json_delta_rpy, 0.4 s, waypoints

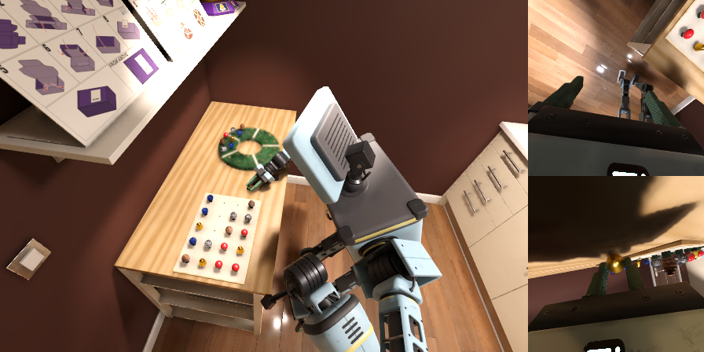R 393 -376 843, 80 35 -48, -40 91 0, 30. L 364 278 1104, 1 0 -100, 0 -100 0, 110. Base. Camera 499 458 1837, -14 -66 -73, -98 18 3

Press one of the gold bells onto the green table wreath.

{"right": {"position": {"x": 0.8, "y": -1.3, "z": 19.8}, "rotation": {"roll": -0.3, "pitch": 0.8, "yaw": 1.0}, "grip": 0.00}, "left": {"position": {"x": -0.1, "y": 0.2, "z": 0.0}}, "base": {"forward": 0.0, "left": 0.1, "turn_left": 0.0}}
